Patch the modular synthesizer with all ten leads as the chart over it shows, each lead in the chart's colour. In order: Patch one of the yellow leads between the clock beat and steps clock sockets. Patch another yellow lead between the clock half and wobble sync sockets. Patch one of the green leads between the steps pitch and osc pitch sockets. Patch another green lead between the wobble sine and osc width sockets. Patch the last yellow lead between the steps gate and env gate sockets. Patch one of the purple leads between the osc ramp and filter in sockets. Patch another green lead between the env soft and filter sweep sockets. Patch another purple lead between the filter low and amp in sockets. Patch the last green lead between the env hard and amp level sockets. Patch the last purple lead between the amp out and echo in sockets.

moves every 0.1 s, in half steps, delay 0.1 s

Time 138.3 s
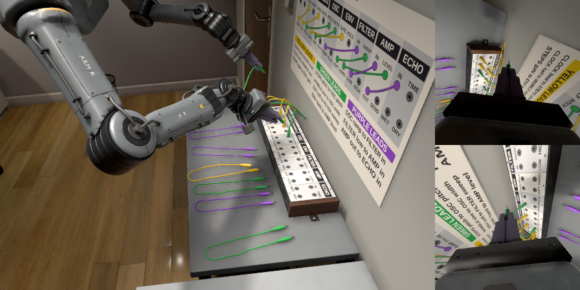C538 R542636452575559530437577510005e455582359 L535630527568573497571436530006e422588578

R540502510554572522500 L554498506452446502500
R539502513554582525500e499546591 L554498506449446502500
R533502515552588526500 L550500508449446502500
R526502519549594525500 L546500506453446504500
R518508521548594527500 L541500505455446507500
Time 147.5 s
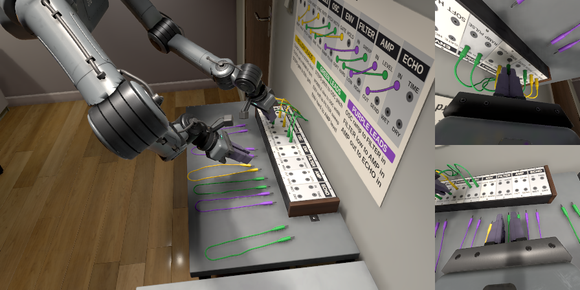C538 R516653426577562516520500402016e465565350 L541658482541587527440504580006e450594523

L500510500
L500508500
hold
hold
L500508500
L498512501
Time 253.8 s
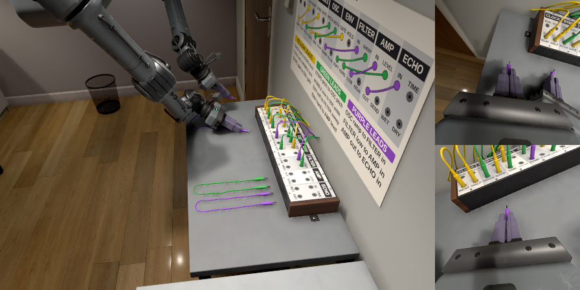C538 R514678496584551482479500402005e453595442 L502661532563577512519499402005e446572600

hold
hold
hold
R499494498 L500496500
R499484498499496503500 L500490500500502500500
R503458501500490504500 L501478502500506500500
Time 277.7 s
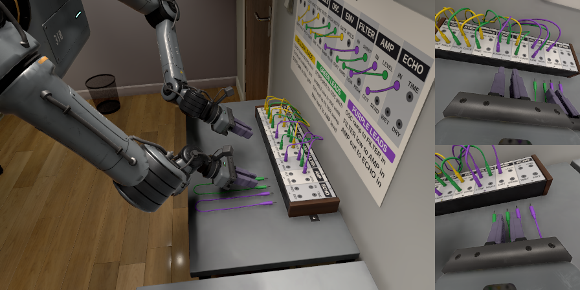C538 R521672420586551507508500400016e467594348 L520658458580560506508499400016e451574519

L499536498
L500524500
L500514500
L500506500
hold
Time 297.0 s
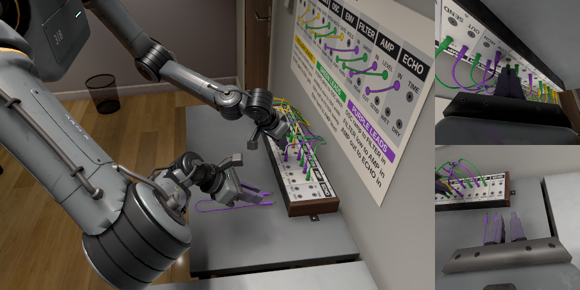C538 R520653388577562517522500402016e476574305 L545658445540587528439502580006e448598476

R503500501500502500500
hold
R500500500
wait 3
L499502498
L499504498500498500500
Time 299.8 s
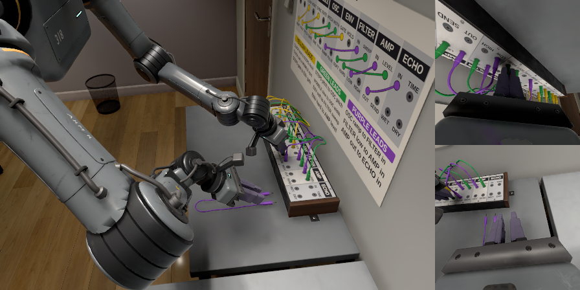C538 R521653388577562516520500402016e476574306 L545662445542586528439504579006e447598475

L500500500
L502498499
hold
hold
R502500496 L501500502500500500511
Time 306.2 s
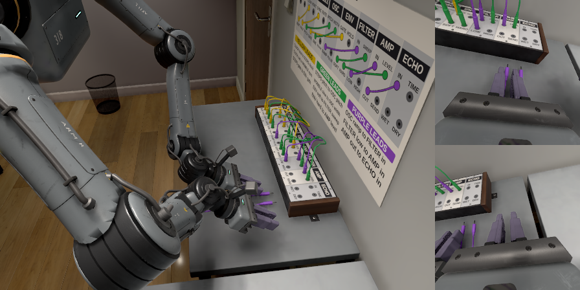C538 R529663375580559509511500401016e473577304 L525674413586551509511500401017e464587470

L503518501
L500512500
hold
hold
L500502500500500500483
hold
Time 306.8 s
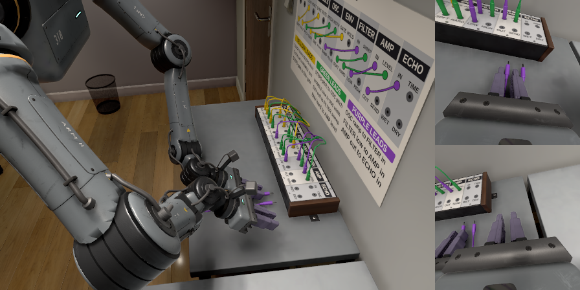C538 R529663375580559509511500401016e473577304 L525678413586551509511500401017e463588469

hold
hold
L501500494498502501500
hold
hold
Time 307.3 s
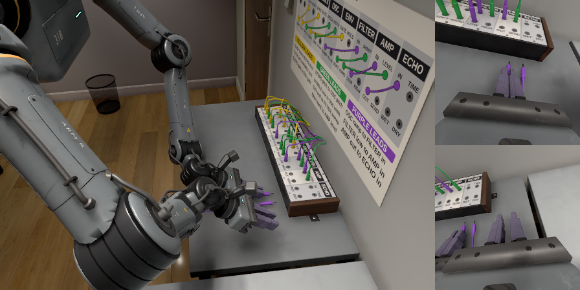C538 R529663375580559509511500401016e473577304 L525678413586551509511500401006e463588469

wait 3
L501502502
hold
hold
L499492503
L499480503
L499460510499500503500
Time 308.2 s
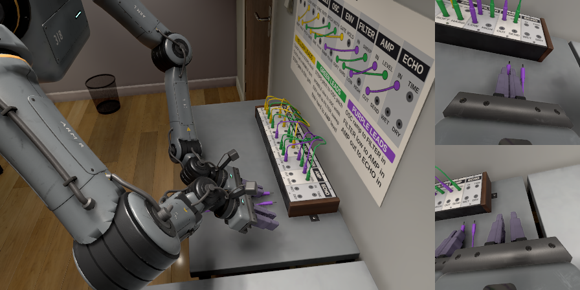C538 R529663375580559509511500401016e473577304 L525676413586551509510499401005e463588469

R500500500 L496448519500500507500
L490442544500500514500
L484446565498500520500
L481462578496500524500
R499500503500502500500 L479478579496500527500
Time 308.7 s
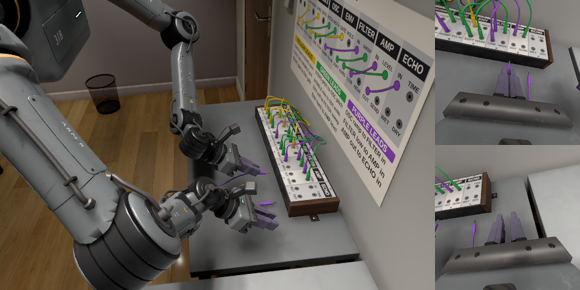C538 R529663375580559509511500401016e473577304 L522663424578562508510500401005e468579488

R497500507499504498500 L478492578497500525500
R496500519501506497500 L481502571498500523500
R492500543500512496500 L486504549499500517500
R489500564500518493500 L492502529499500510500
R485504576500522493500
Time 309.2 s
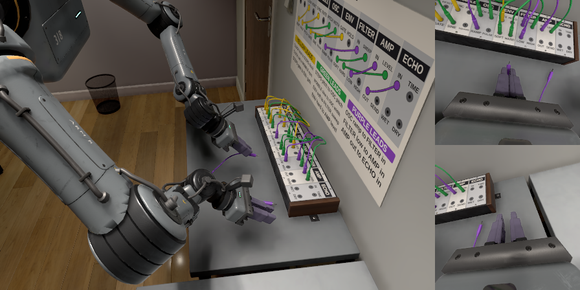C538 R528663382582557503504500400016e473580310 L518661442564576507511500401005e453578513

R484508579500524493500 L498502504
R483516577499522491500 L500500500
R484524572497520492500
R489526550500516496500
R493526526501510497500
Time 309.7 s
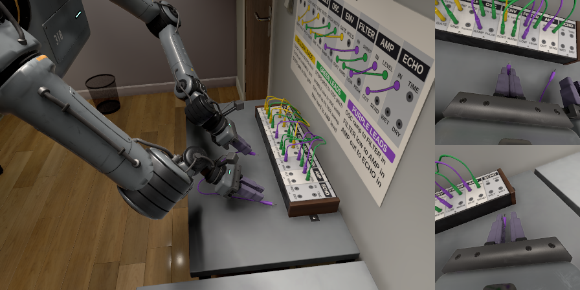C538 R524668403585551486484500401016e471591342 L517661443564577507511500401005e452578514

R497520507
R499512503
R502506499
hold
hold
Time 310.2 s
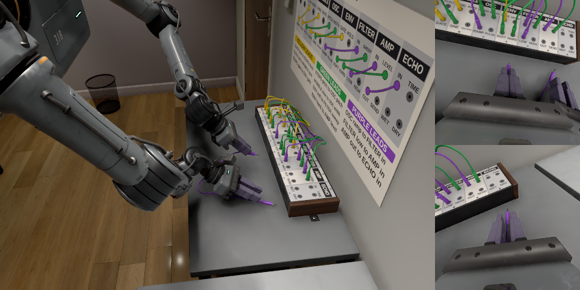C538 R523672405585551484481500402016e466594349 L517661443564577506511500401005e452578514

hold
R503502501
R507504503500502500500
R509508504500504500500
R512516504500504500500
R509522504
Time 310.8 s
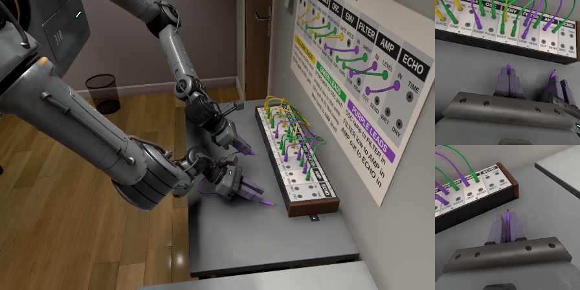C538 R525674405584550482479500402016e465595351 L517661443564577506511500401005e452578514

R506522501500502500500
R503518498
R500512500
hold
hold
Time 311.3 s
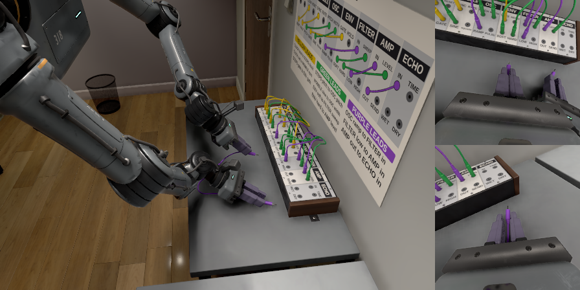C538 R526678405584550481478500402016e462596354 L517661443564577506511500401005e452578514

R500502500498500501484
hold
hold
hold
hold
hold
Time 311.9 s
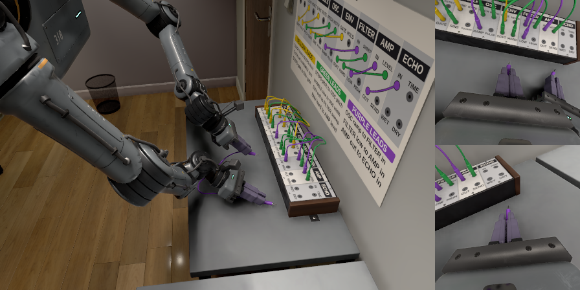C538 R526678406584550481478500402005e462596354 L517661443564577507511500401005e452578514

hold
hold
R501498497 L499494498
R501490497 L500486500
R501470497 L500468504
R502450499502498499500 L501448509500502500500
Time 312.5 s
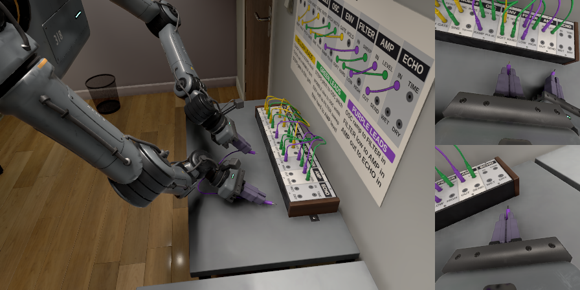C538 R526676405584551481478499402005e463596353 L517659443564577506511500401005e452578515

R504434495502496499500 L499436517498504501500
R504424488504494500500 L501432523496502500500
R508420483513494499500 L503430531491498501500
R512420478523494499500 L505430535484494501500
R517422478537496502500 L509438540475482502500
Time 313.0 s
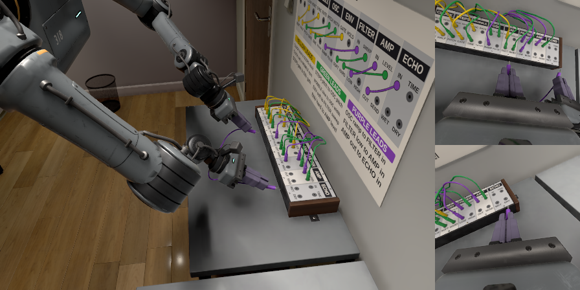C538 R527656402585552489483507402005e476587342 L518640449563578502510494401005e444575524

R521424477548502505500 L515448542468470502500
R527432478556506509500 L523468544462458503500
R531444485559510515500 L530486547456448505500
R533462488560518519500 L533496545454442506500
R533482493560524523500 L536500546454440506500
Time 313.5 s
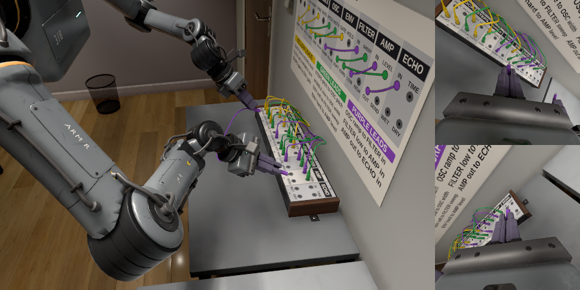C538 R535637397579560513471554421005e468584309 L524631463561579497550458424005e431578527

R534496497557532526500 L541502545454440506500
R533502500553540528500 L542500540455438507500
R534506502550548527500 L542500533455438507500e505536459
R533506500549552528500 L542502525457438506500
R532504501548556527500 L542502518457436506500
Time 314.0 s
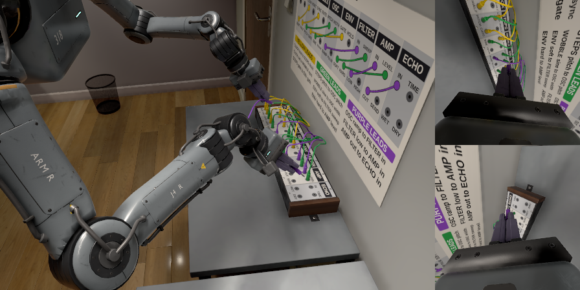C538 R544637397569570517437570468005e455594312 L535631472558581496580443480005e430585521

R534502502547560525500 L545500511457436506500
R535502504546566523500 L545500507458436508500
R534502505544574524500 L544500505459436507500
R533500510543584523500 L545500504459436507500
R531500516542592518500 L544500505459436507500
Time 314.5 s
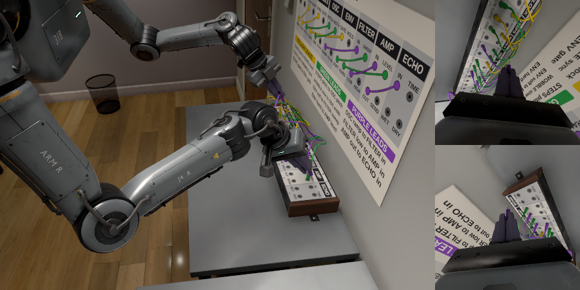C538 R553638398560580509426550544005e449602335 L547632475554584497573455552005e437593505

R527500521539598513500 L543498504461436506500
R522502524537598510500 L540500503461436506500
R516506525534592505500 L535502504463434505500
R510512527526584500500 L529500505464434504500
R505524523518566498500 L522500505469440503500
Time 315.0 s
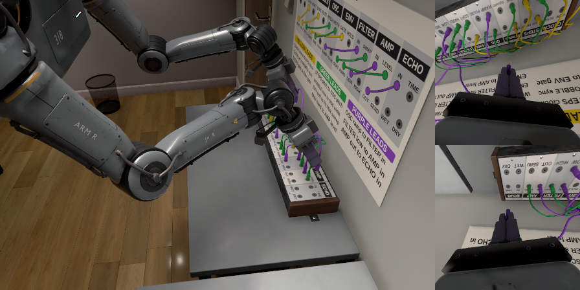C538 R559640404550586489492517598005e461596356 L558632476551586498525488596005e445596489

R502536518511546498500 L519500504475446502500
R499546510504528500500 L511500502484456501500
R498548508502514499500 L506500501490468499500
R499546506502506499500 L504500502494478499500
R497542502 L501500502497488499500
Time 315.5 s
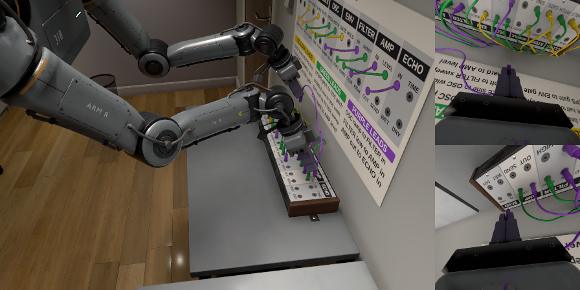C538 R559651408546586479526510596005e465590371 L562632477550587503483506598005e447597483

R498530501 L500498500500494500500
R500518500 L500500500
R502508499
hold
hold
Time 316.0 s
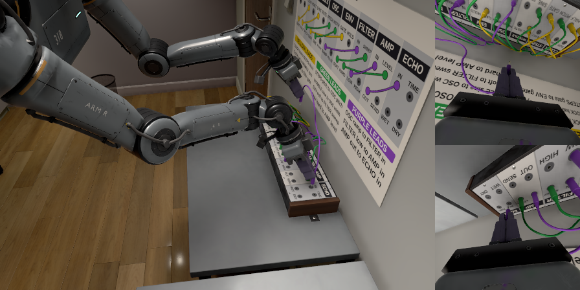C538 R559657408546586479526510596005e464590373 L562632477550587505479507597005e447597483

R500500500
R499502503
R499506503
R499508503501502502500
R501508502
R501508502500500500500
R498508501e501504490
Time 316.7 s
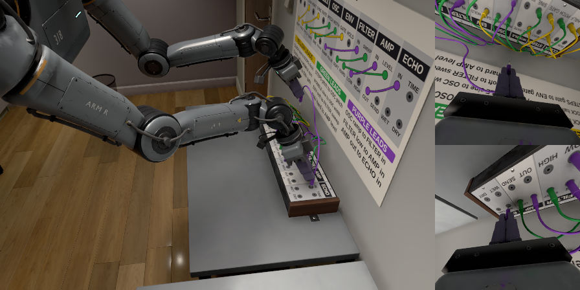C538 R559659409545587479526509596005e464589375 L562632477550587505479507597005e447597483

R497506499e503504486
hold
hold
hold
R499508498
R498514497
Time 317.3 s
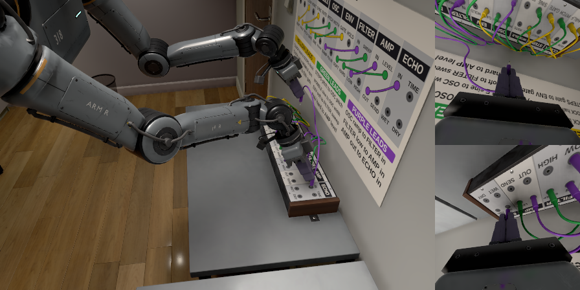C538 R559659409546586479526509596005e465589373 L562632477550587505479507597005e447597483

R495518496
R491522494
R486530490
R483534487
R481534486
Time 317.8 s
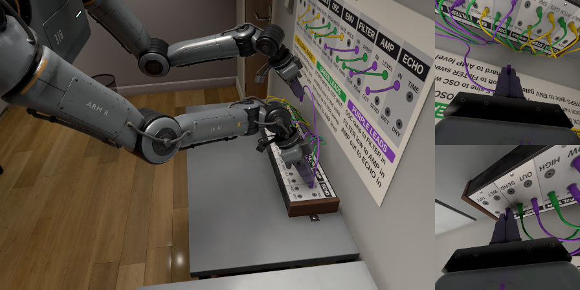C538 R559662409547586479526509596005e464590373 L562632477550587505479507597005e447597483

R480534484
R479536482
R480534484
R484526486
R489516490
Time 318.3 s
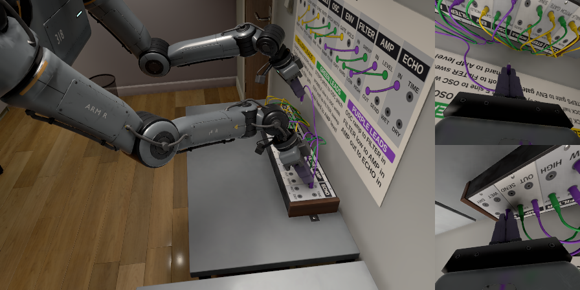C538 R559662409549585480526508596005e463591372 L562631477550587505479507597005e447597483

R495508496
R499498498
R502498499
hold
hold
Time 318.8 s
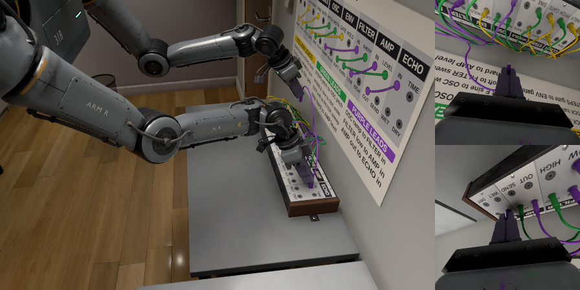C538 R559662409545587479526509596005e465589374 L562632477550587505479507598005e447597483

R502500499500500500511
R502504499
hold
hold
R498498501
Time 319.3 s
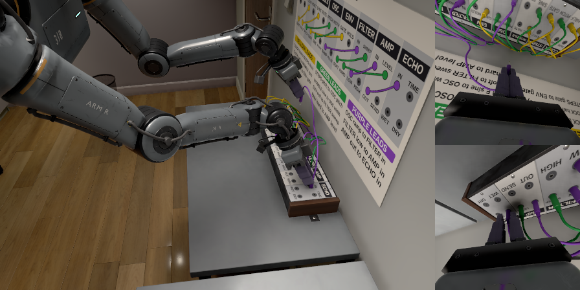C538 R559662409545587479526509596016e465589374 L562632477550587505479507597005e447597483

R497492502
R489478505
R481466507
R476456511
R476452511
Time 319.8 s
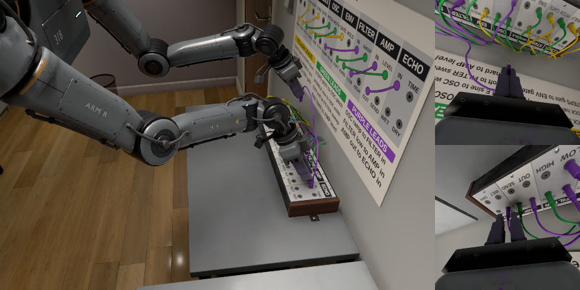C538 R556658410545587479526509596016e463591372 L562632477550587505479507597005e447597483

R480452506497494499500 L501500494500498500500
R486458497494484502500 L502500485500496500500
R490466485486464504500 L503500467500492500500
R492476472477444505500 L505498452500488500500
R487488454469422503500 L507498429500484500500
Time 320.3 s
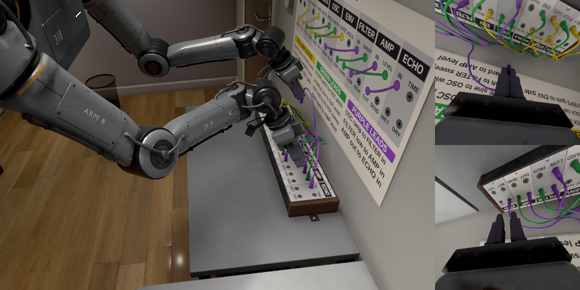C538 R551645410547586482511514598016e463594363 L562632473549587507475507597005e448597483

R483494444462406503500 L509500409500478500500
R478498436457404499500 L510502396498474501500
R476498432455408496500 L511500394498474501500
R470498431451416493500 L511498394500474500500
R469498429450424492500 L508500398500474500500
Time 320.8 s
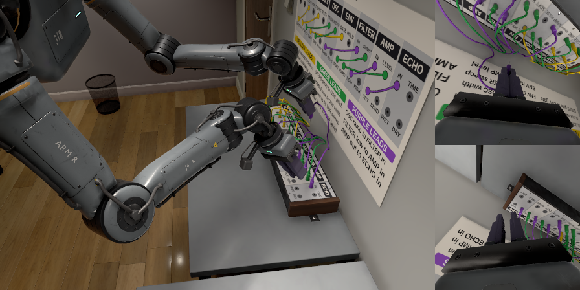C538 R545643392558581495434551555016e453599327 L565632446546587518453507588006e460590474

R471500428450430492500 L500500410500478500500
R469500429448436493500 L485498424500482500500
R467498433447438491500 L465500444500488500500
R469496437445438492500 L449502461500494500500
R467498445444442493500 L439514479500496500500
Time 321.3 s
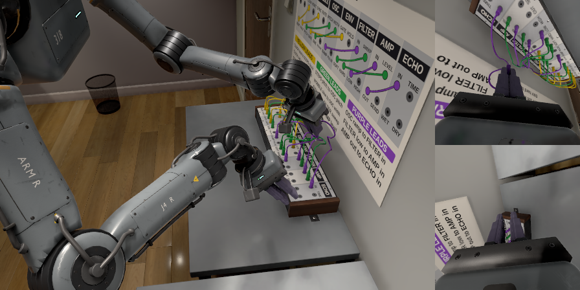C538 R536642373568574496428565475016e454585297 L560631425543587526439507579006e464587466

R466500458442442492500 L440524491
R466502469441442490500 L452542495
R467508481440442491500 L469558496
R469520492439440494500 L485566498
R472530497442438494500 L496568500
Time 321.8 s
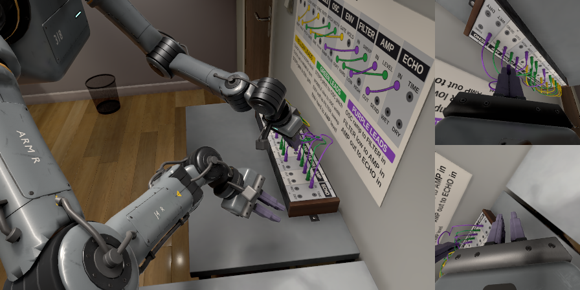C538 R528642364575566497461541417016e466569289 L548640422542587526438507578006e459592469

R477536501451440493500 L500564500
R483538504461446494500 L501554497
R489532505473458496500 L500538500
R493524504486472497500 L500522500
R497512502496484500500 L500508500
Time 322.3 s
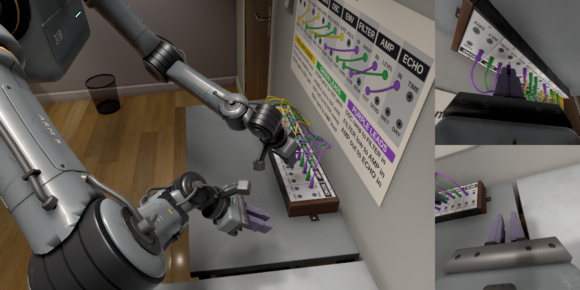C538 R523651364578562510511502401016e472564291 L547656422542587526438507578006e457593465

R498504501500492500500 L500502500
hold
hold
hold
hold
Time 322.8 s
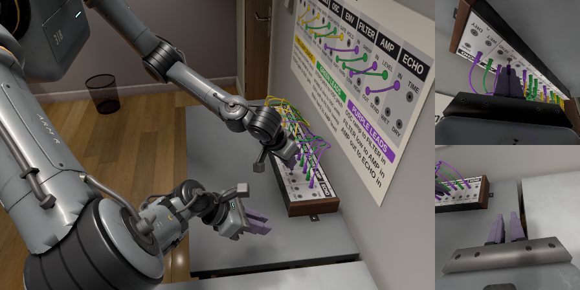C538 R522653365577562515519500402016e472564290 L548657422542587526438507578006e457593465

L499500498
L499502498501502502500
L499504498
L501506497501502502500
L501508497
L500508500
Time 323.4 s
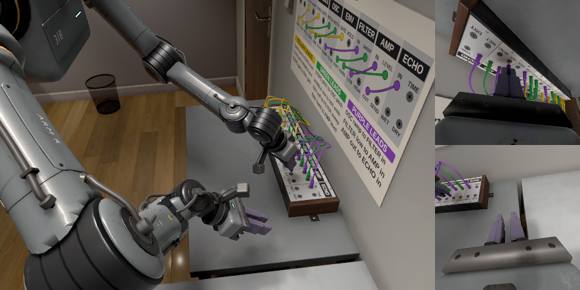C538 R522653365577562515519500402016e472564290 L547659421542587526439505579006e457593464

L498508501
hold
L500504500
hold
hold
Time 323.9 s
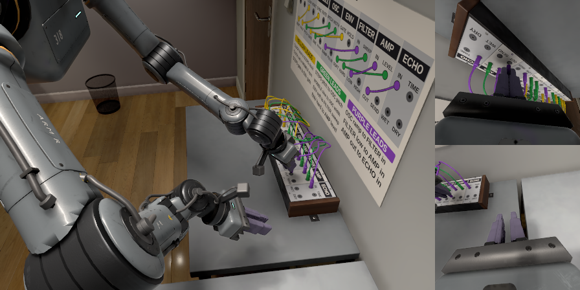C538 R522653365577562515519500402016e472564290 L547660421542587526439505579006e457593464

L500506500
L498510501
L497514502
L494520506
L491524508e496504509
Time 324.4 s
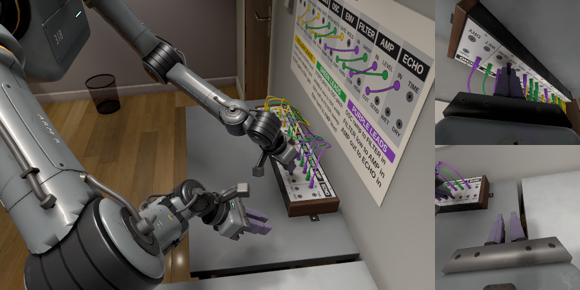C538 R523653365577562515519500402016e472564290 L547661421542587526439506579006e457593463

L488528510e495504510
L486526511
L484528512
R496502500 L484530512
L484528512500500507500
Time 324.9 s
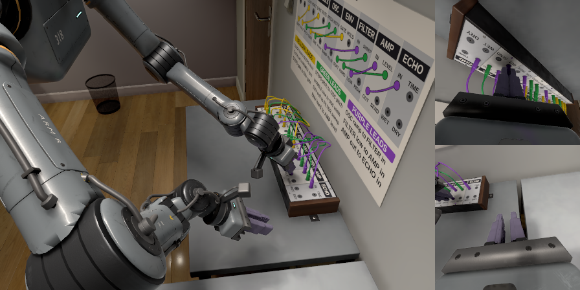C538 R523653365577562515519500402016e472564290 L547662422544586526440508579005e456593466

L489522509
L493514507
L497506502
L500498500
L502496499
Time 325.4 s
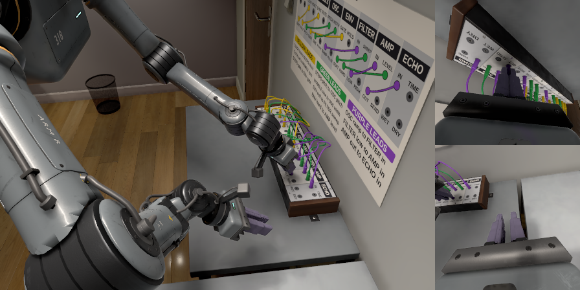C538 R523653365577562515519500402016e472564290 L547662422542587526440506579005e457593465

hold
hold
L502500499500500500511
L502502499
hold
hold
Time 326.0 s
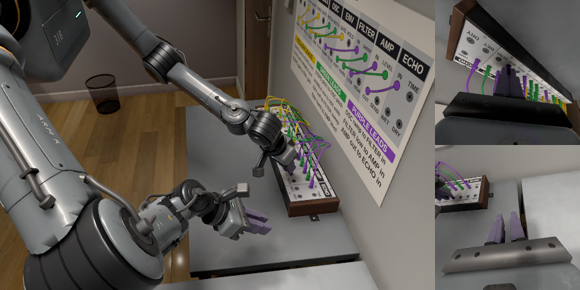C538 R523653365577562515519500402016e472564290 L547662421541587526439505579011e457593463

L497498499
L494490499
L487474494
L478458488
L470446486500502500500
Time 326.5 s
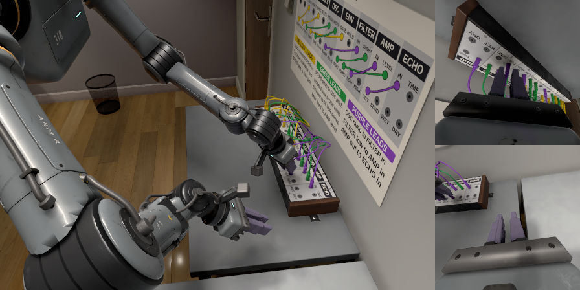C538 R523653365577562515519500402016e472564290 L545658420541587526439506579016e456594466

L463440490500506500500
L457442499500510500500
L454448506502512499500
L452452510502516499500
L452454510500518500500
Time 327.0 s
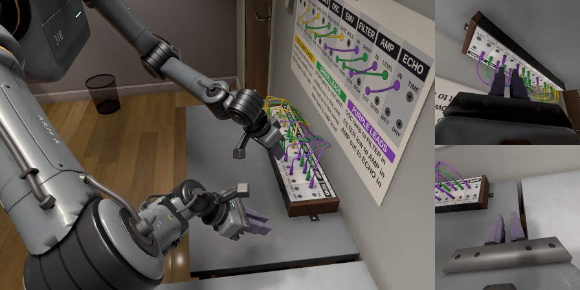C538 R523653365577562515519500402016e472564290 L534642419544587522447506584016e451596478

L453456511500516500500
L455458512500516500500
L465466508500514500500
L475478506501508502500
L488488503501504502500
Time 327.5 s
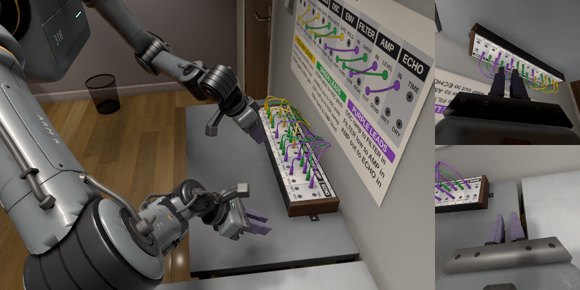C538 R522653365577562515519500402016e472564290 L522631422547587515460506591016e445597487

L496496500
hold
hold
hold
hold
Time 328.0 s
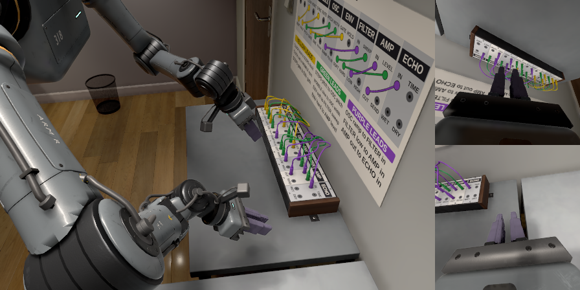C538 R523653365577562515519500402016e472564290 L521630422547587515461506592016e444597487

hold
hold
hold
hold
hold
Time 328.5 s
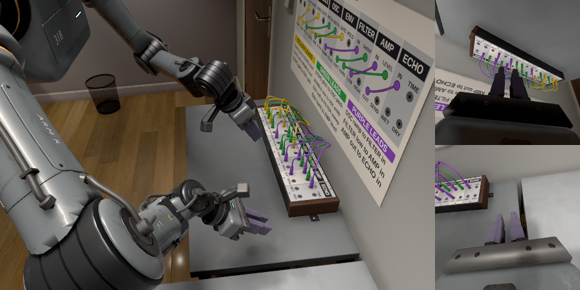C538 R523653365577562515519500402016e472564290 L521630422547587515461506592016e444597487

done
